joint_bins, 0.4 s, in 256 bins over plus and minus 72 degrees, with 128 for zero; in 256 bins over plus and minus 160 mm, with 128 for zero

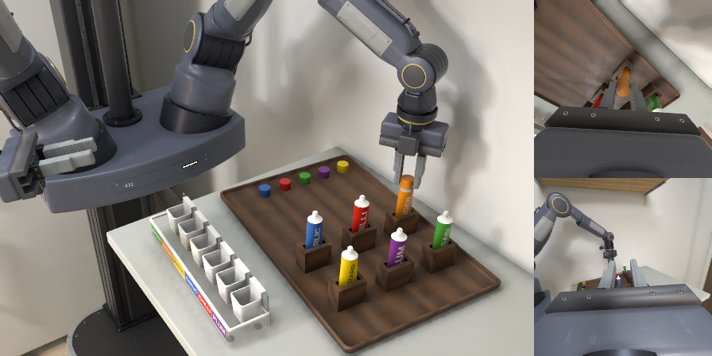R joints 1 28 -44 118 83 107 27, 418 -212 318, 42 90 15, 91 -42 0, 26. L joints -13 46 -42 78 12 59 -82, 544 332 132, -1 0 -100, 86 51 0, 25. Torso joints 579. Base. Camera 1215 -418 782, -70 45 -55, 55 83 -2

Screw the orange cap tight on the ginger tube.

128 128 128 128 128 128 128 59 128 128 128 128 128 128 126 51 128 128 128 128
